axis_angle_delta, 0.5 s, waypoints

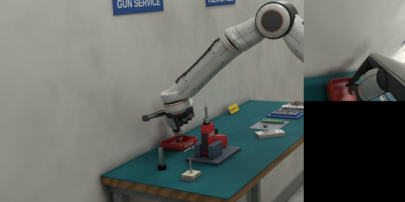R 775 -105 820, 12 -43 -89, 63 -67 40, 0, tips 21 52 176, 23 78 178, 9 63 96, -14 58 85, -31 57 77. Base. Camera -253 1314 1305, 62 -76 -20, -78 -62 -7

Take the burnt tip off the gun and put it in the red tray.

position: 0.0 0.0 -0.3; thumb: 0.0 0.2 0.0; index: 0.0 -0.2 0.0; middle: 0.0 0.0 0.0; ring: 0.0 0.0 0.0; little: 0.1 -0.1 0.0
base: 0.0 0.0 0.0
